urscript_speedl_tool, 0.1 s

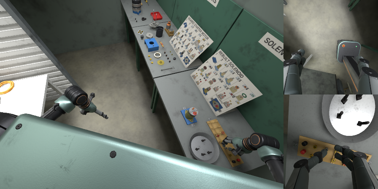R 535 787 84, -2 100 3, -58 -3 81, 18, tips 0 -18 145, 12 17 146, -12 17 146. L -288 681 255, 0 100 0, 97 0 -25, 126, tips 0 75 145, 12 -74 147, -12 -74 147. Base. Camera 1660, 0 86 50, 100 0 0

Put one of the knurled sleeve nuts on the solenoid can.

speedl(in_tool([-0.043, -0.058, 0.039, 0.00, 0.02, 0.10]), a=5) # right
rq_move(219) # right
set_thumb([0.000, 0.000, 0.000]) # right
set_index([0.000, 0.000, 0.000]) # right
set_middle([0.000, 0.000, 0.000]) # right
speedl(in_tool([-0.002, 0.004, -0.002, 0.00, 0.00, 0.00]), a=5) # left
rq_move(0) # left
set_thumb([0.000, 0.000, 0.000]) # left
set_index([0.000, 0.000, 0.000]) # left
set_middle([0.000, 0.000, 0.000]) # left
set_base([0.000, 0.000, 0.00])
